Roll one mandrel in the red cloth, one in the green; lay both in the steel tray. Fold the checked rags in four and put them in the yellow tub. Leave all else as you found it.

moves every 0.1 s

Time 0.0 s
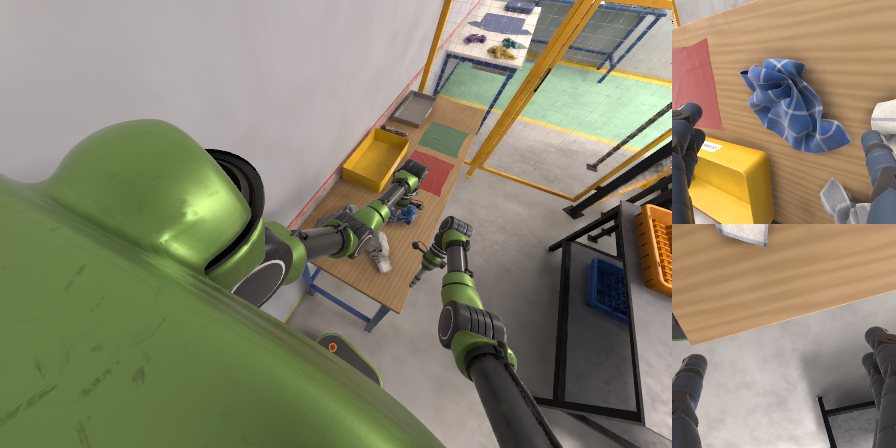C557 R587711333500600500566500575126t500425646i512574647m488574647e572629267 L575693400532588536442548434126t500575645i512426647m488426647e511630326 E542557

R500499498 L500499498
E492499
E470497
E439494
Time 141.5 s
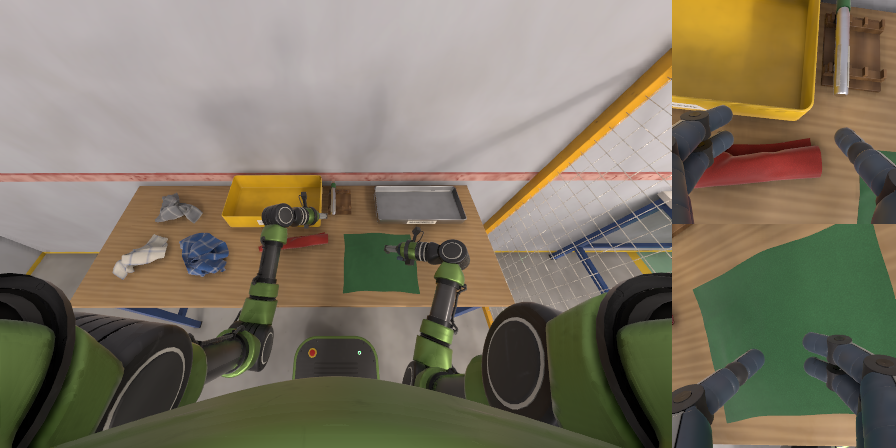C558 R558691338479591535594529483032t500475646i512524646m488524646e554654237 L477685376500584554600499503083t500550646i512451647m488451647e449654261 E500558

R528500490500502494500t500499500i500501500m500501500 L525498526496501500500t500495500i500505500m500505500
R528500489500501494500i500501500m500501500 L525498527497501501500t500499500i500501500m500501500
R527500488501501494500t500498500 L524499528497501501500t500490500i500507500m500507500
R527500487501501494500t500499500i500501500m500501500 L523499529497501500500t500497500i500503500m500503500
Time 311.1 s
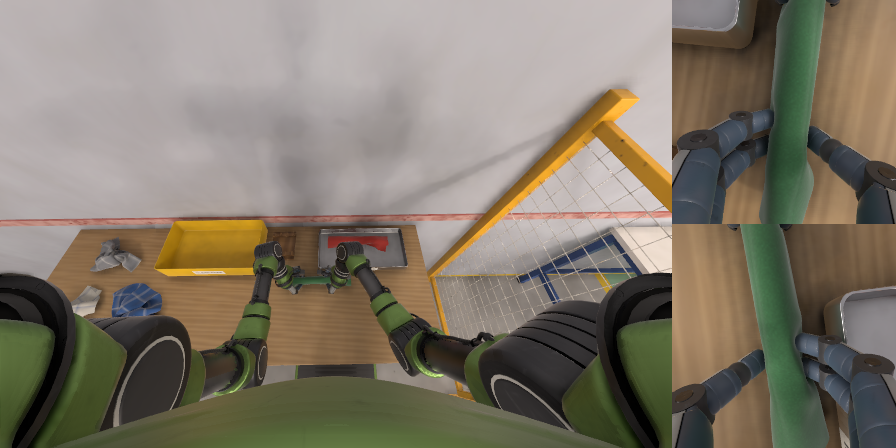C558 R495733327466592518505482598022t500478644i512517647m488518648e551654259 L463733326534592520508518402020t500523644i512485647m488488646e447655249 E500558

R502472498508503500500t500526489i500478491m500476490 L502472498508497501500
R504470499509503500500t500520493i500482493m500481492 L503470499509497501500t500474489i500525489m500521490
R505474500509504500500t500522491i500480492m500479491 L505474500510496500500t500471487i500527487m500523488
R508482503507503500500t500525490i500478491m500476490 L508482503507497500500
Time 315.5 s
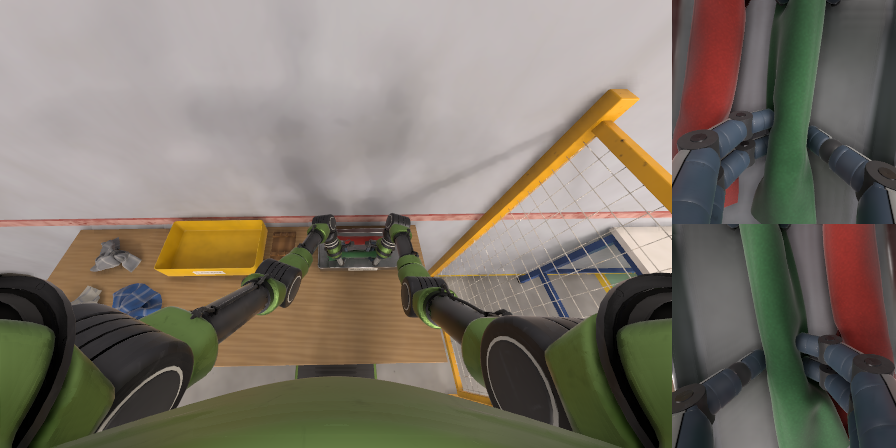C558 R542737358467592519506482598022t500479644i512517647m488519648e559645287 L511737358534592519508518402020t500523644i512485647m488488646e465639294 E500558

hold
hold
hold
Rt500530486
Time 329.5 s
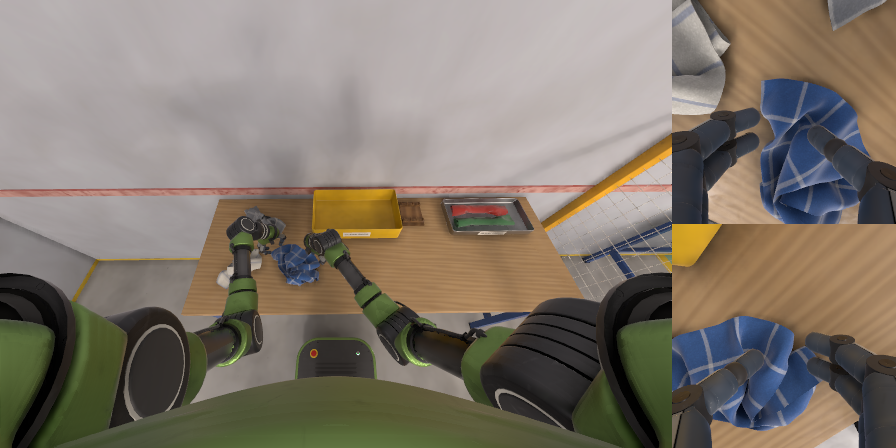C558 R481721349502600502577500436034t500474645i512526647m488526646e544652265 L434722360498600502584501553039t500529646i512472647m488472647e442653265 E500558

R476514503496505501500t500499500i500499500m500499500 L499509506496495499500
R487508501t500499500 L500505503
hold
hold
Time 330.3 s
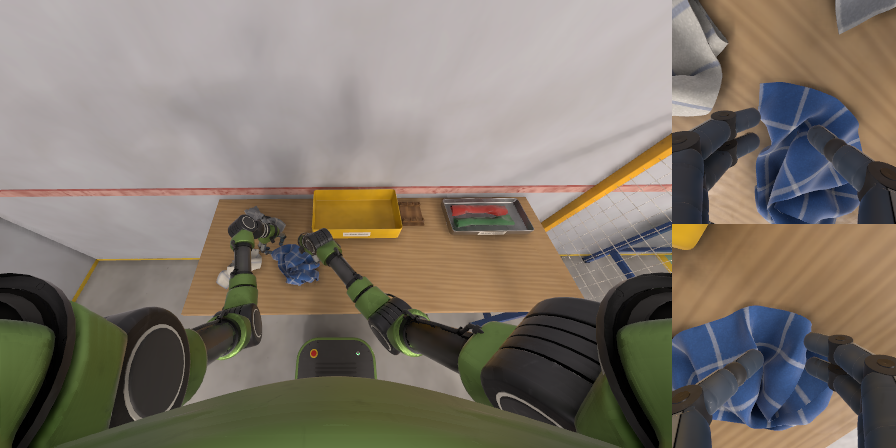C558 R476724350501600499575498434034t500474645i512525647m488525646e539650271 L434724361499600499583502556039t500529646i512472647m488472647e441652269 E500558

R500503499500501500500 L502503500
R499507498500502500500t500501500m500499500 L502507500500499500500
R499511498 L503511500500498500500
R498515497500503500500t500502500i500499500 L503515501
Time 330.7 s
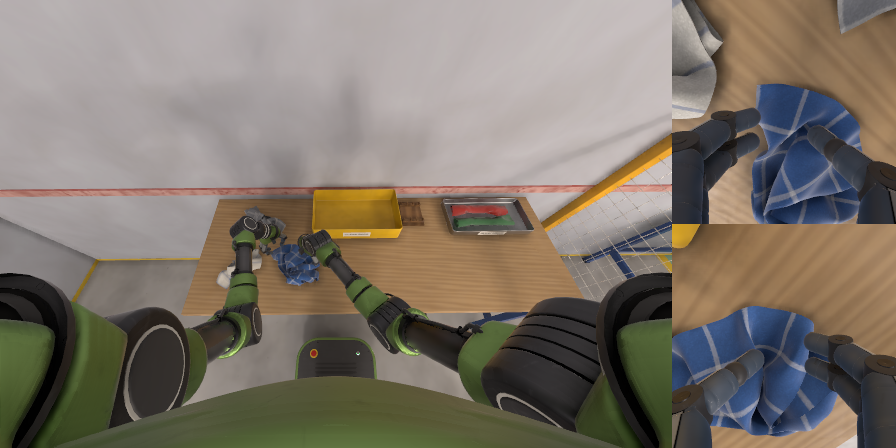C558 R475727350501600499573498432033t500475645i512525647m488524646e538649271 L435727361499600499582502557039t500529646i512472647m488472647e441651270 E500558

R498518498500503500500t500505499i500495499m500497500 L503517501500498500500
R499519498500503500500t500502500i500498500m500499500 L502518501500498500500
R500520499t500499500i500500501 L502519500
R501519499i500502501 L501519499
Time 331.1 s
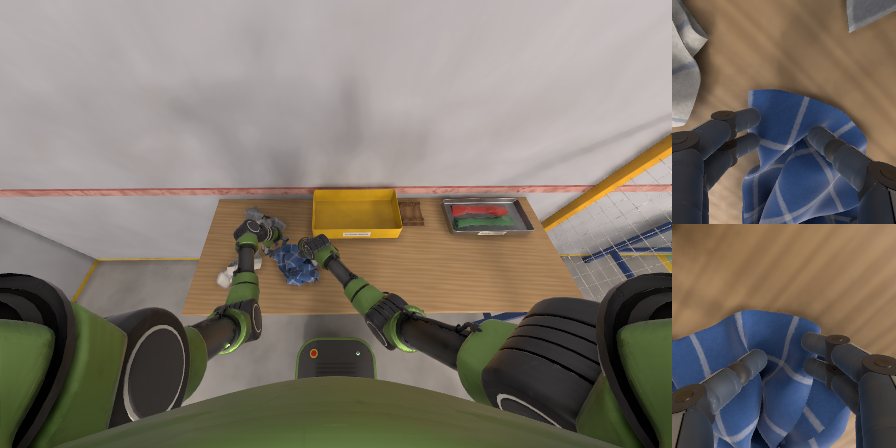C558 R475734349502600498571498430029t500477645i512523647m488523646e537648273 L435733362499600499581502559039t500529646i512472647m488472647e441651272 E500558

R501518498i500501500 L501518498
R501515498 L501515499
R501511499 L501511499
R501507499 L501507499
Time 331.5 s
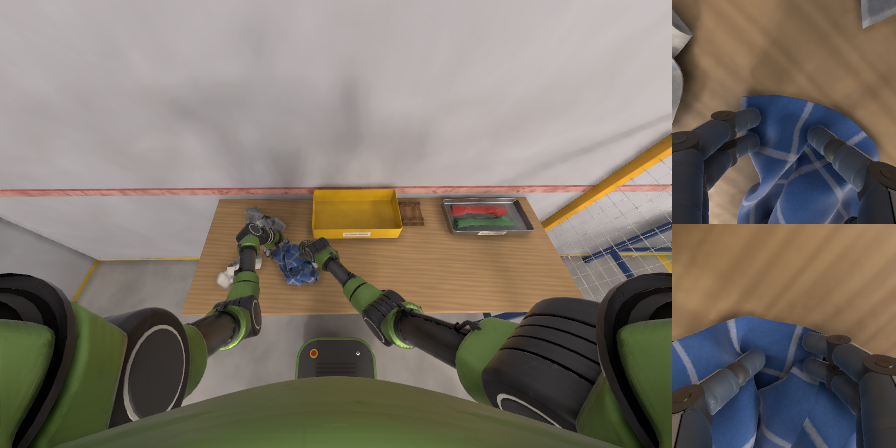C558 R475739349502600498571498430030t500476645i512523647m488523646e535647275 L435739362499600499581502559039t500528646i512472647m488472647e441650274 E500558

R501504499m500501501
hold
R501503499500501500500t500499501
hold
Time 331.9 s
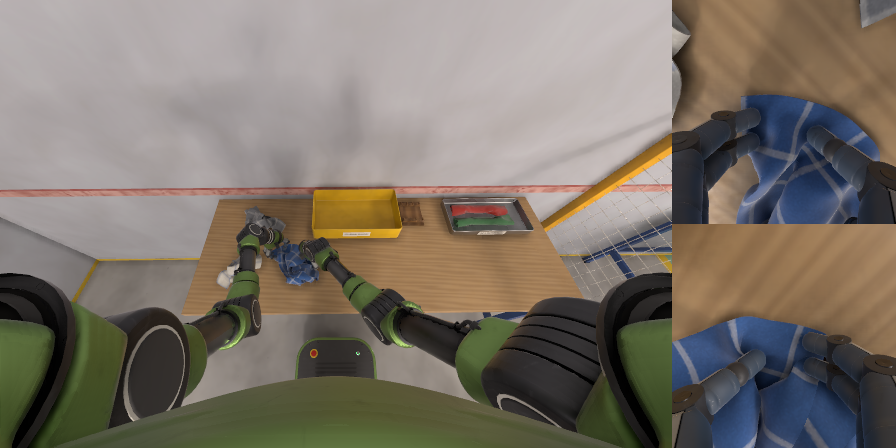C558 R474739350501600499571498430030t500476645i512524646m488524646e534647276 L435739363499600499581501559039t500528646i512472647m488472647e440650275 E500558

hold
Rt500498501
Rt500499500
Rt500504499i500497499m500497499 L501503499t500494498i500505499m500505499
R501504499t500509497i500493498m500493498 Lt500486496i500510498m500510498
Rt500516494i500488496m500487496 L501503499t500477492i500517495m500517495
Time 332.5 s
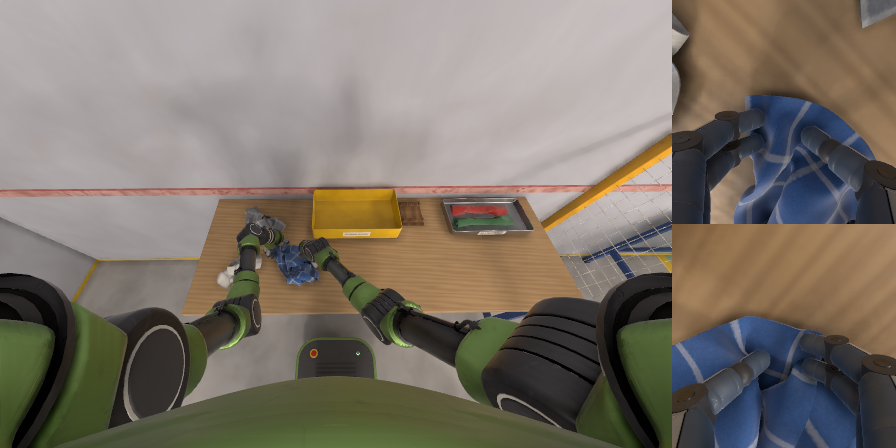C558 R474739350501600499571498429021t500482644i512520645m488520645e534647276 L435739363499600499581502559024t500519643i512478645m488478645e440650275 E500558

R500503499t500521491i500483495m500483495 L502502499t500474488i500522493m500522493
Rt500520491i500484495m500483495 Lt500482492
R500501499t500512495m500488497 L502499500t500493499i500508499m500508499
R500500500t500504500i500494499m500494499 L502499500t500499502i500503501m500503501
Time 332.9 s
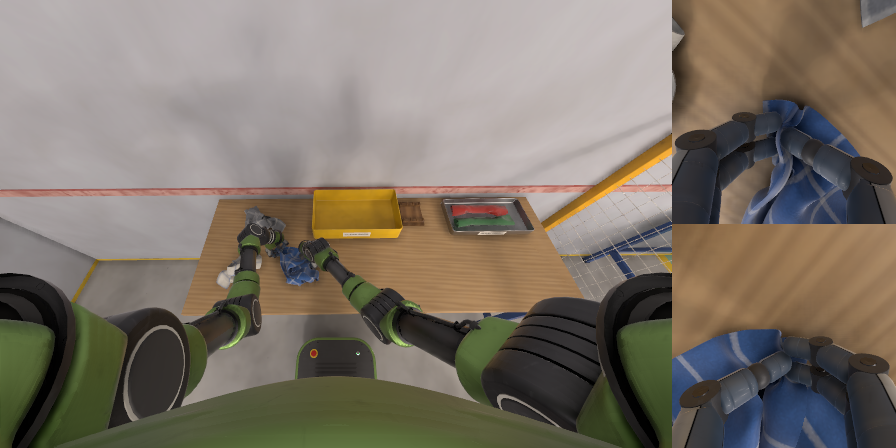C558 R474740350501600498571498429000t500497638i512508642m488508642e534647276 L436740362499600499581502559000t500506639i512490643m488490643e441650275 E500558

Rt500500502i500497501m500497501 L503499500t500501503i500501501m500502501
Rt500499503i500499501m500499501 Lt500502503i500501501m500501501
R500501500t500498503 L502501500t500502502i500500501m500500501
Rt500497503i500500501m500501501 L502501500t500502502
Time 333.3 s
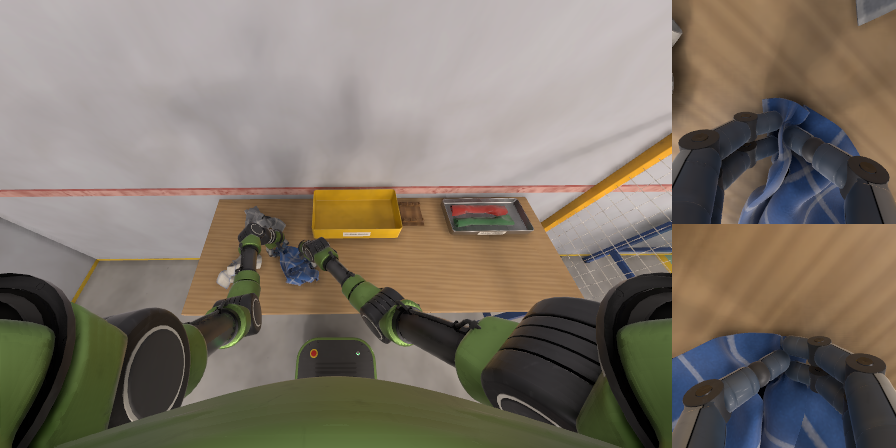C558 R474739350501600499571498429000t500496641i512508643m488508643e534646277 L436739363499600499581502559001t500508642i512490644m488490644e440650276 E500558

R500501500 L502501500t500501501m500500501
R500501501 L502501500t500498500i500502500m500502500
Rt500501500m500499501 L502501501t500496499i500504500m500504500
R500502501t500504498i500497499m500497500 Lt500490495i500509497m500509497
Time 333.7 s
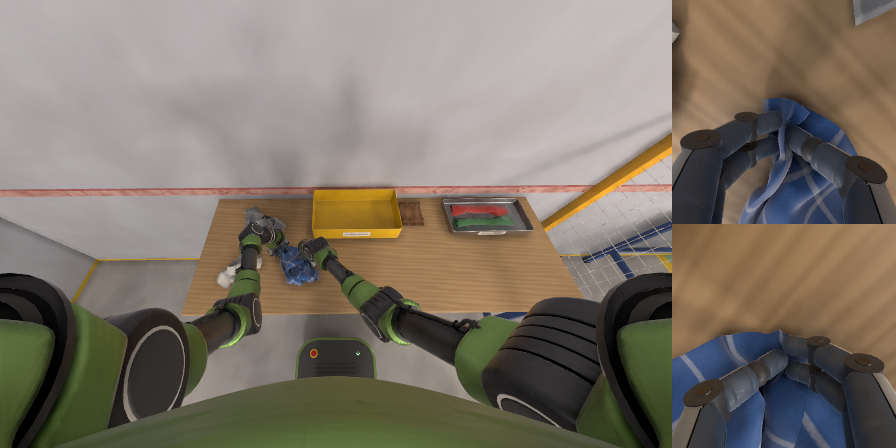C558 R474739351501600499571498429000t500495642i512507644m488508644e533646277 L436739364499600499581502559000t500507642i512491644m488491644e441650276 E500558

R500502500t500506497i500495498m500495499 L502501500t500486493i500512495m500512495
R500502500t500511494i500490496m500491497 L502502500t500483491i500514494m500514494
R500502500t500514492i500488495m500489495 L503502500t500481489i500516493m500516493
Rt500519489i500484493m500484493 Lt500479488i500518492m500518492
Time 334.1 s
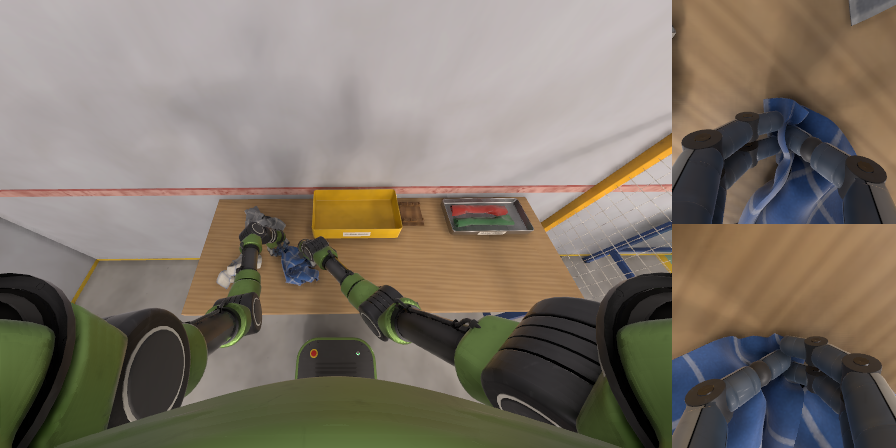C558 R473739351501600499571498429000t500498640i512504643m488505643e533646278 L437739364499600499581502559000t500507642i512491644m488491644e441650276 E500558

R500502500t500519488i500484492m500484493 L502502500t500479487
Rt500517489i500485492 Li500518491m500518491
Rt500517489i500485492m500485493
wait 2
R501497499 Lt500479487
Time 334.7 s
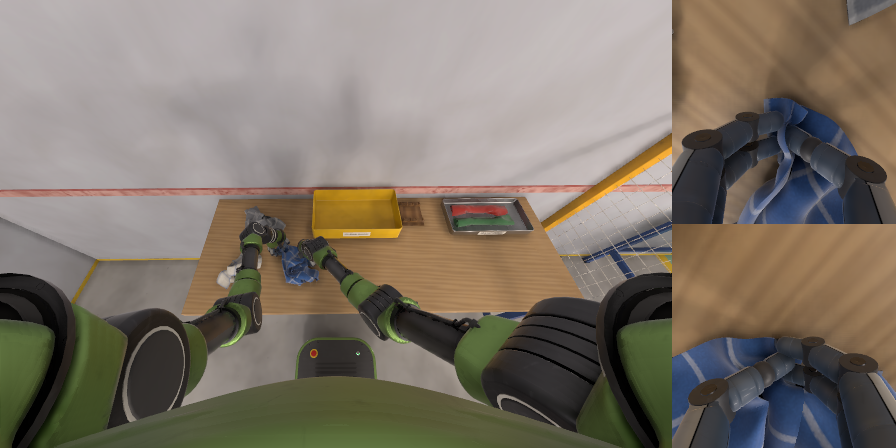C558 R473739351501600499571498429000t500500640i512503643m488503643e533646279 L437739364499600499581502559000t500506642i512491644m488492644e441650277 E500558

R501494499t500516490
R501490499t500510495i500490496m500491496
R501487499t500496502i500502501m500502501 L501501499
R501487499500499500500t500486505i500510503m500510503
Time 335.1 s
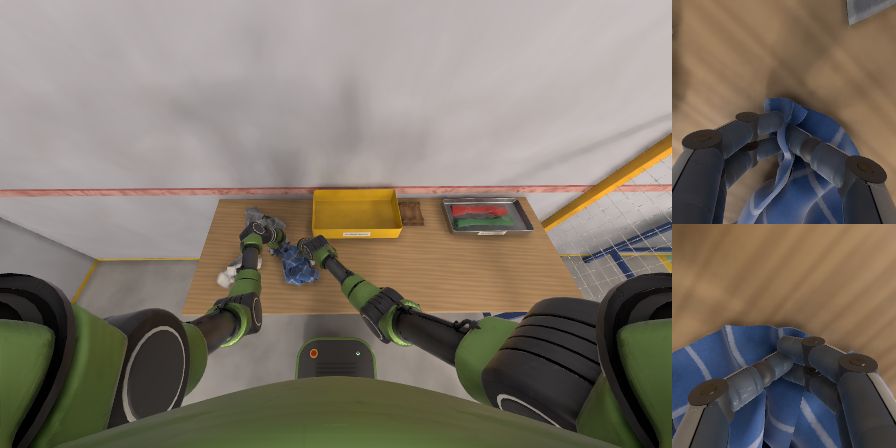C558 R473736351501600499571498429000t500498641i512504644m488504644e534646277 L437739364499600499581502559000t500506642i512491644m488492644e441650276 E500558

R500489499t500486505i500510503m500511503
R501491499500499500500t500487504i500511503m500511503
R500492499500499500500i500507501
R501493499500498500500t500494500i500507500m500506500
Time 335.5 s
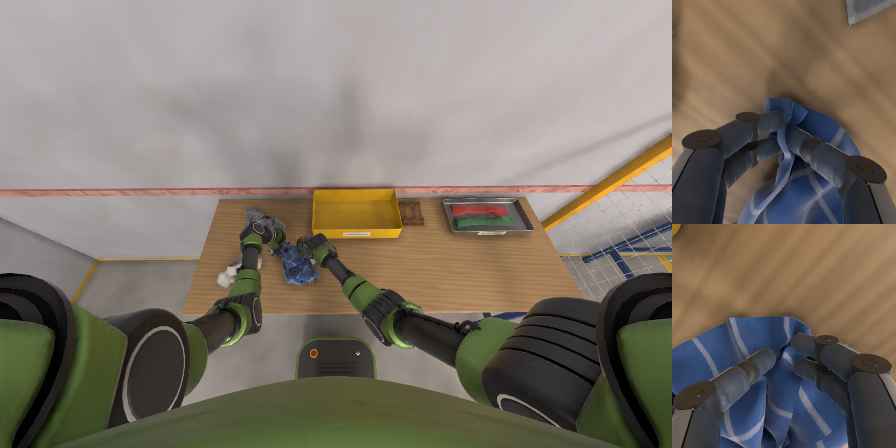C558 R473733351501600499572498430015t500484645i512515647m488515647e535647275 L437739364499600499581502559000t500506642i512491644m488492644e441650276 E500558

R500493500t500496500i500504500m500504500
R501494500t500494500i500505500m500506500
R500494500500499500500i500504500
R500495500t500495500i500505500m500506500
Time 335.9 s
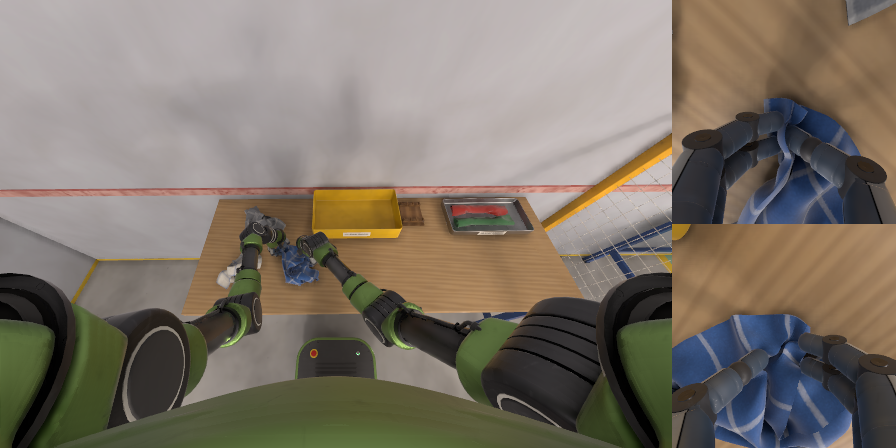C558 R473731351502600499573498432026t500478645i512521646m488521647e535647275 L437739364499600499581502559000t500506642i512491644m488492644e441650276 E500558

R500495500500499500500i500504500m500504500
Rt500495500i500505500m500505500
R500497500500499500500i500504500
Rt500495500i500505500m500504500
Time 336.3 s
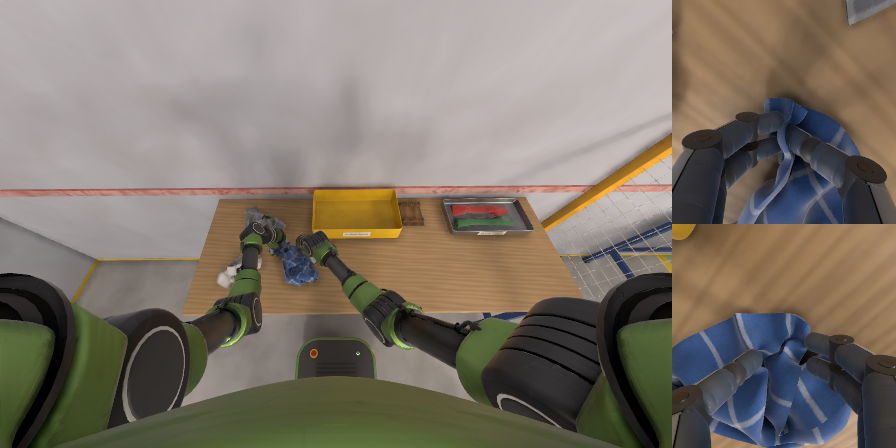C558 R473730351502600499573498432035t500473646i512525647m488526647e535647275 L437739364499600499581502559000t500506642i512491644m488492644e441650276 E500558

R500498500500498500500i500504500m500504500
Rt500497500i500503500
Ri500502500
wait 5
R502499499
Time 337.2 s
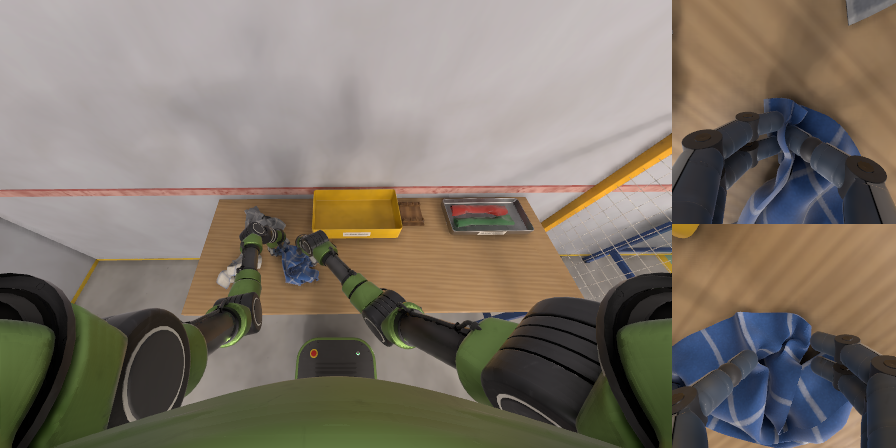C558 R473730351502600499575498434043t500469646i512530647m488530647e535647275 L437739364499600499581502559000t500506642i512491644m488492644e441650276 E500558

hold
hold
hold
R499502500
R498504501
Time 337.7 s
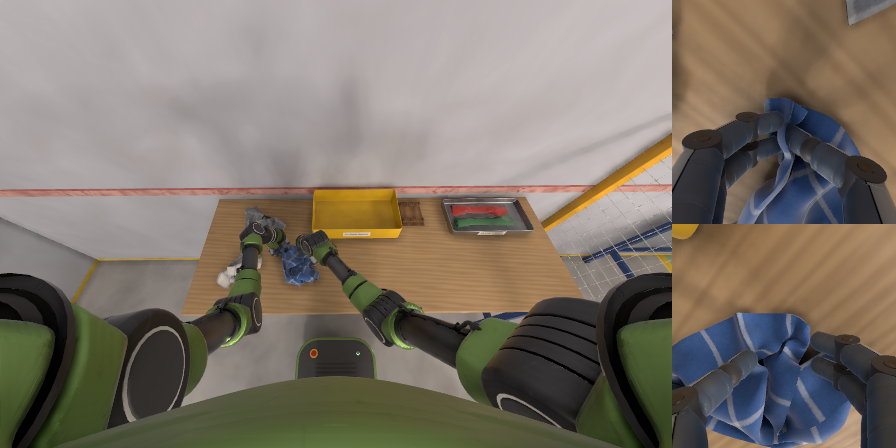C558 R473730351502600499575498433043t500469646i512530647m488530647e535647275 L437739364499600499581502559000t500506642i512491644m488492644e441650276 E500558

R497507501
R497510501499500500500
R497513501
R498514501499500499500
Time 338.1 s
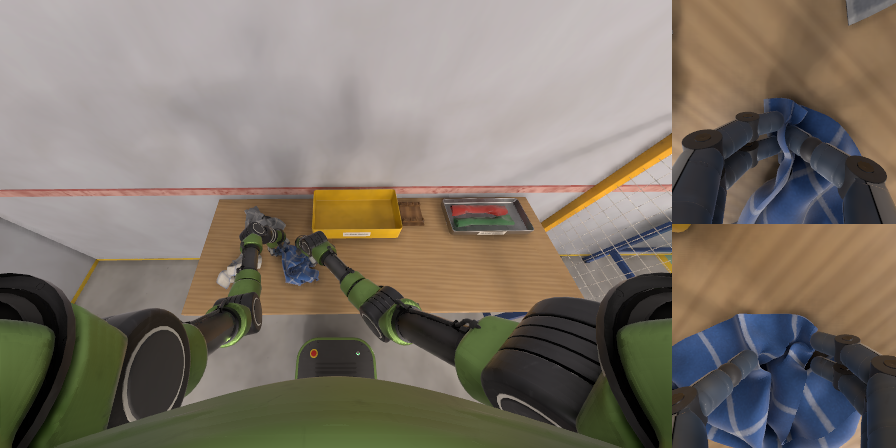C558 R472733352502600498575497434043t500469646i512530647m488530647e533646278 L437739364499600499581502559000t500506642i512491644m488492644e441650276 E500558

R500514500
R501513499
R501511499
R501508499
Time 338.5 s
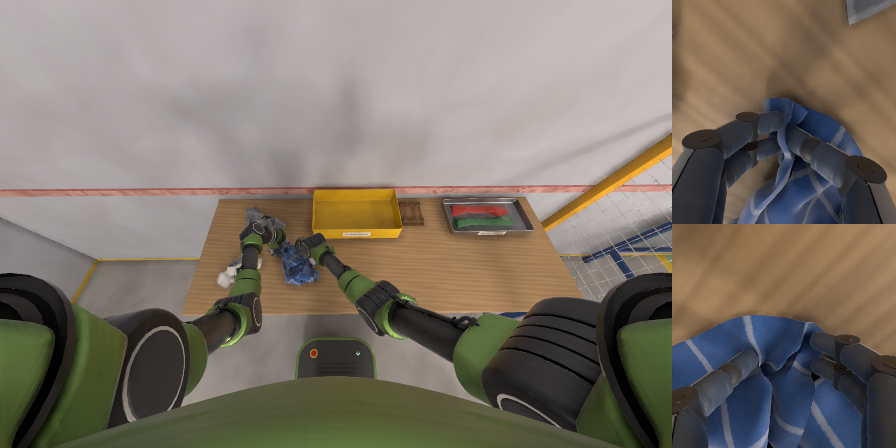C558 R471738352503600497575496434043t500469646i512530647m488530647e531644281 L437739364499600499581502559000t500506642i512491644m488492644e441650276 E500558

hold
R502504498
hold
Ri500499500
Rt500498501
hold
R502504499t500501500i500498500m500497500
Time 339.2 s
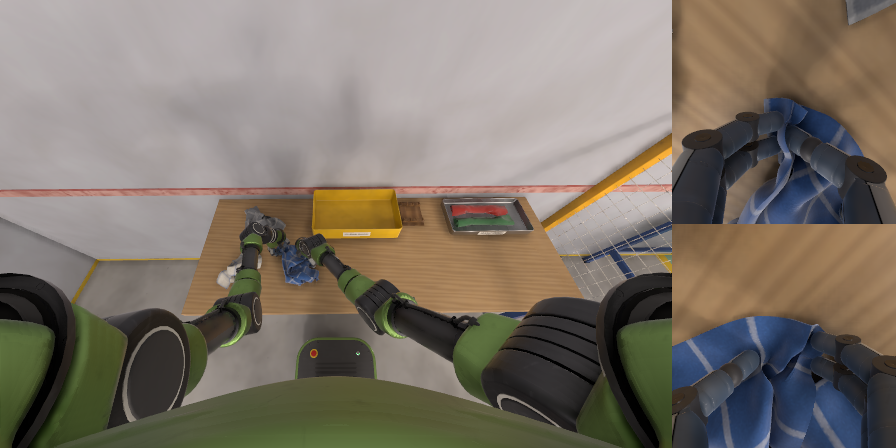C558 R471739353502600498575497434042t500471645i512530646m488530647e530644281 L437739364499600499581502559000t500506642i512491644m488492644e441650277 E500558

R501504499t500508499i500493499m500493499
Rt500517495i500486497m500486496
R501503499t500525490i500479494m500480493
R501503499t500524490i500480494m500480493
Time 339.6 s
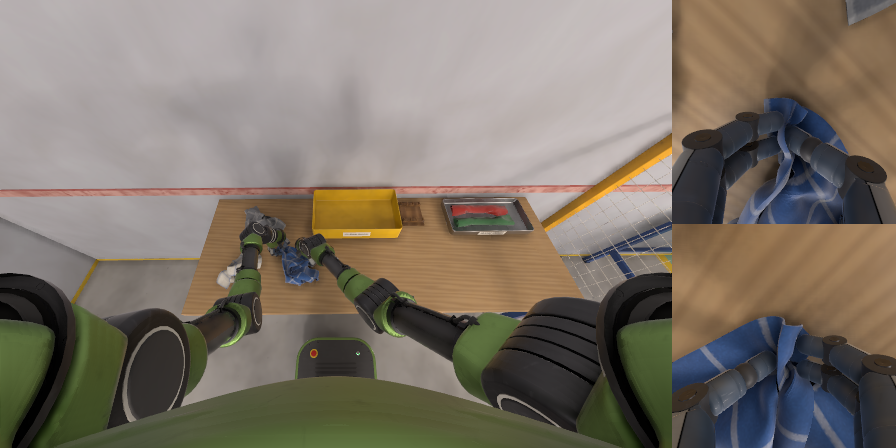C558 R471739353503600497575496434007t500490639i512515642m488514642e530643282 L437739364499600499581502559000t500506642i512491644m488492644e441650276 E500558

R500501500t500512496i500488497m500488497
R499500500t500501502i500497501m500496501
Rt500497504i500500502m500499502
R499500500t500497503i500501502m500500501
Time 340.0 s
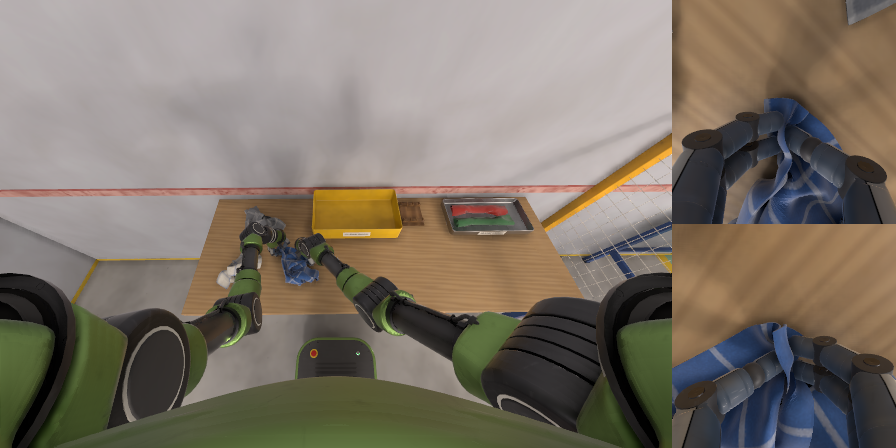C558 R470739353503600497575496434002t500492640i512511643m488511643e529643282 L437739364499600499581502559000t500506642i512491644m488492644e441650276 E500558

Rt500493504i500504503m500503502
R500501500t500491504i500506503m500505502
R500501500t500491504i500506503m500506503
R500502500t500497501i500504502m500502501
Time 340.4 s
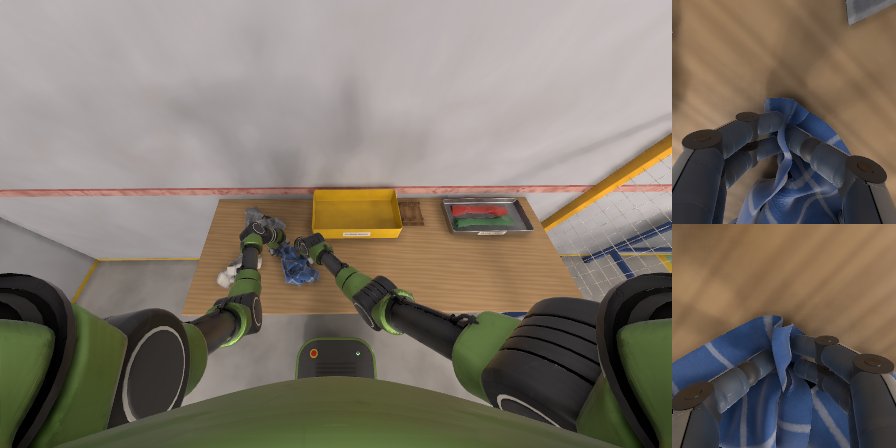C558 R470739354503600498575496434011t500486644i512513644m488515646e529642283 L437739364499600499581502559000t500506642i512491644m488492644e441650276 E500558

Rt500504499i500499500m500496499
R500503500t500512495i500492498m500489496
Rt500520491i500485495m500483493
R500502501t500522488i500482493m500481492
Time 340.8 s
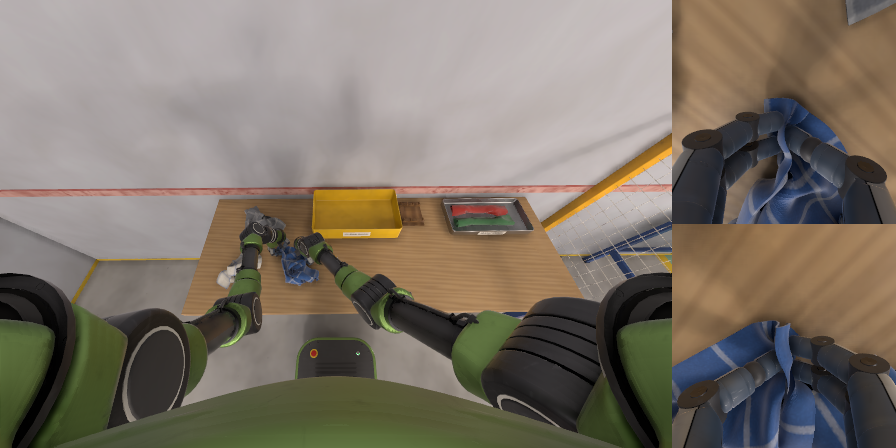C558 R469739354503600497575496434001t500492641i512510643m488510644e528642284 L437739364499600499581502559000t500506642i512491644m488492644e441650276 E500558

R500501500t500520489m500483492
R500501500i500484493m500483492
Rt500520488m500483492
R500502500i500483493
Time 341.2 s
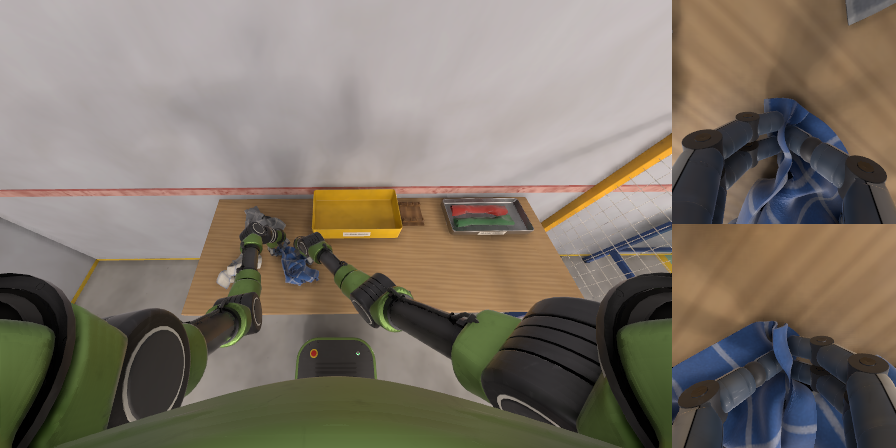C558 R469739354503600497575496434000t500493641i512509643m488509644e528641284 L437739364499600499581502559000t500506642i512491644m488492644e441650276 E500558

R500502500
hold
hold
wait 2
R502495499 L501495499
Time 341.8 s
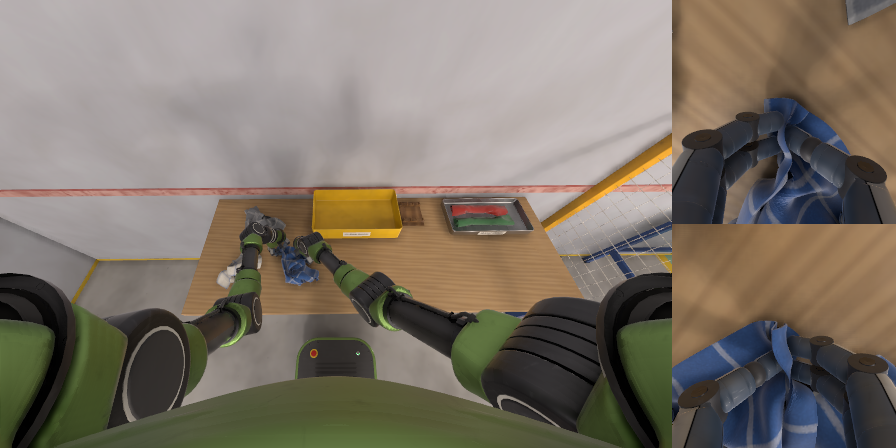C558 R469739355503600497575496434000t500493641i512509643m488509644e527641285 L437739364499600499581502559000t500506642i512491644m488492644e441650276 E500558

R503487499 L501487498
R506477500501499501500 L501476498501501500500
R509468499501497501500m500483492 L502468496501503500500
R514462497502493501500t500521488 L505462492502507500500
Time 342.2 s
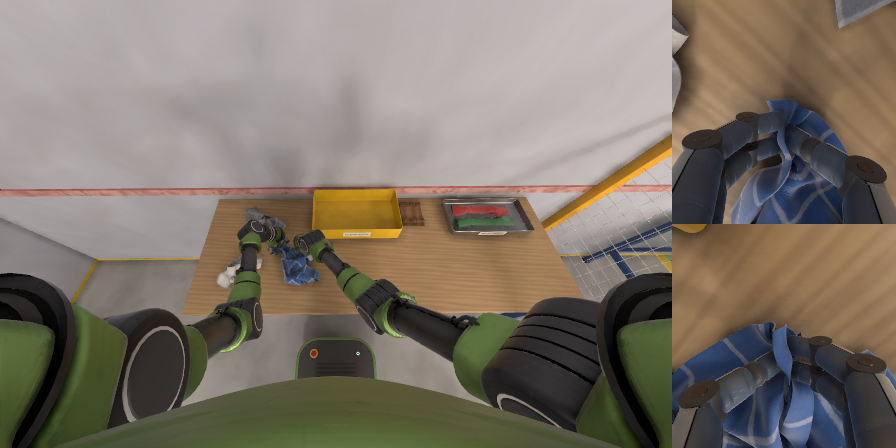C558 R471733354502600498575497435000t500493641i512508644m488508644e532644279 L438733363499600500582501558000t500506642i512491644m488492644e442651272 E500558

R518458496502490500500 L509458490502510500500
R523458495503487500500 L514457487502512500500
R526458495503486500500 L518457486502513500500
R528460494503486501500i500483492 L522459485502513500500
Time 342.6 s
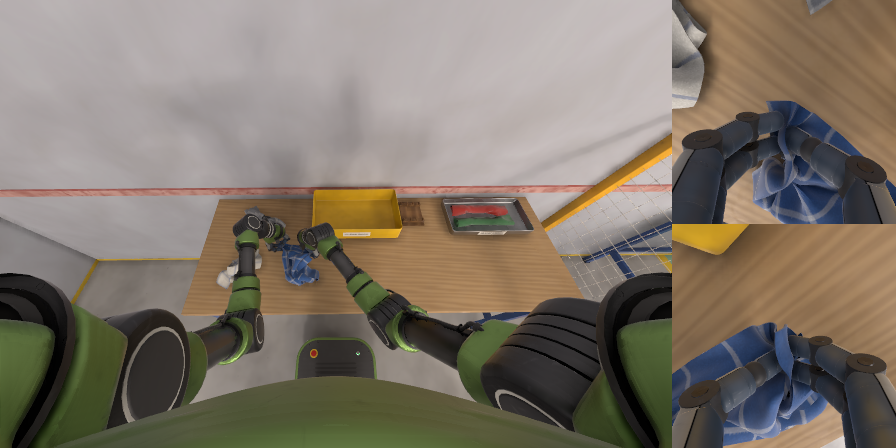C558 R477719353502600502584499445000t500493641i512508644m488508644e539649272 L441718360499600503588500547000t500506642i512491644m488492644e443653266 E500558

R530460494503486501500 L525459484502514500500
R531460492503486501500m500483492 L526460484503514500500
R532461492503486500500 L526460484503513500500
R531462492503488500500 L526461484503511500500
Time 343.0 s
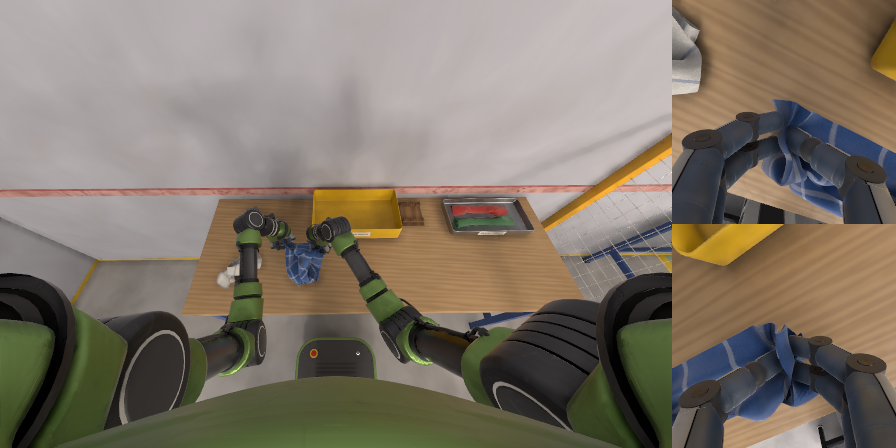C558 R487705351500600506592502460000t500493641i512508644m488508644e546652266 L450705355499600507595499532000t500506642i512492644m488492644e445654260 E500558

R530462492503489499500 L525462485503509500500
R530462492503491499500 L525462486503507500500
R530462492503492498500 L526463487503506501500
R531463491503493498500 L527463487503506501500
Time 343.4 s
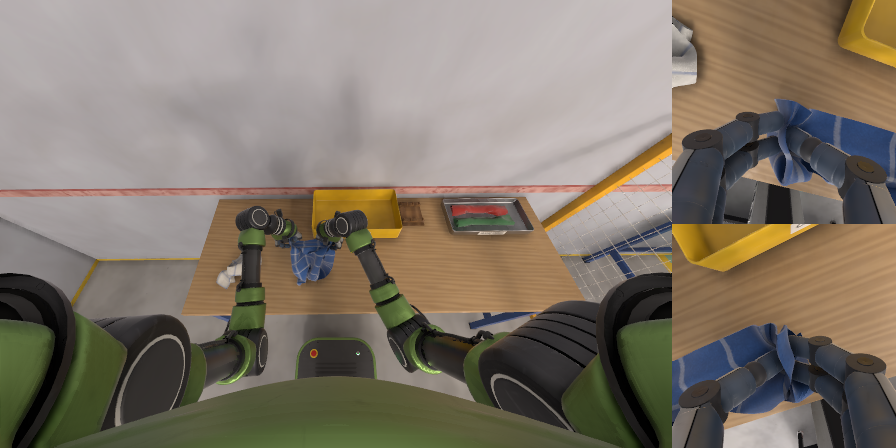C558 R498692349500599510596503472000t500493641i512508644m488508644e551653261 L459691350499599511597498522000t500506642i512492644m488492644e447654256 E500558

R531464491504493498500 L527463487504506501500
R532464490504493498500 L528464487504505500500
R532464489504492498500 L529464487504505500500
R533464489504492498500 L530465488504505501500
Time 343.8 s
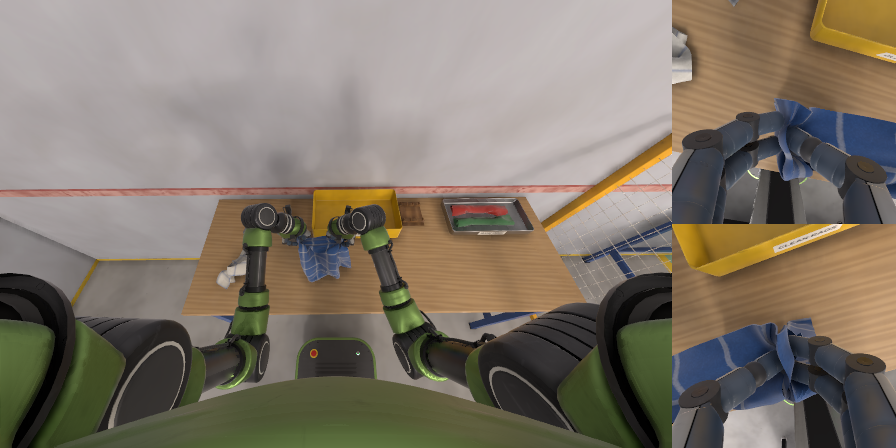C558 R508679346500599516598503480000t500493641i512508644m488507644e553654258 L468679346499599516599498516000t500506642i512492644m488492644e448655254 E500558

R534465489504493498500 L530465488504505501500
R534466489503493498500 L531465488504505501500
R534466489503493498500 L531466488504505501500
R532468489503493498500 L530469489503505501500
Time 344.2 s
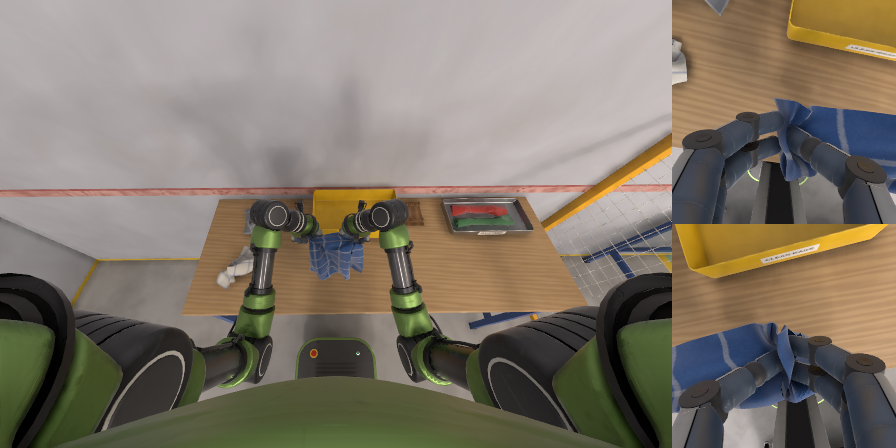C558 R519667343500598520599502489000t500493641i512508644m488507644e555654256 L479667342499598521600499509000t500506642i512492644m488492644e449654255 E500558

R530471489503494499500 L528472491503505500500
R525477491503495499500 L523478492502504500500
R519483493502496499500 L518483494502503500500
R511490496 L510490496
